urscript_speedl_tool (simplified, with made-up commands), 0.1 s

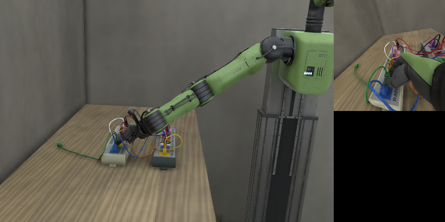R -169 478 1215, -71 70 4, 6 1 100, 1, tips 19 40 123, 16 66 127, 7 46 63, -10 43 56. Base. Camera 543, 1 27 96, 100 -4 0

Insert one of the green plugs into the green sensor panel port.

speedl(in_tool([0.000, 0.000, 0.000, 0.00, 0.00, 0.00]), a=5)
rq_move(244)
set_thumb([0.001, -0.015, 0.000])
set_index([-0.008, 0.021, 0.001])
set_middle([0.000, 0.000, 0.000])
set_ring([0.000, 0.000, 0.000])
set_base([0.000, 0.000, 0.00])
